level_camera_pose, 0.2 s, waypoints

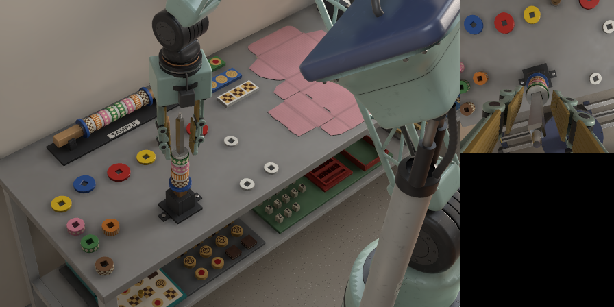R -59 1245 1252, 0 100 0, 95 0 30, 50. Base. Camera 1463, 3 71 70, 100 -4 0
R485811563500600500595500530050 B500500500

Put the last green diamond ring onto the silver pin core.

R486812561500600500596500530054 B500499500
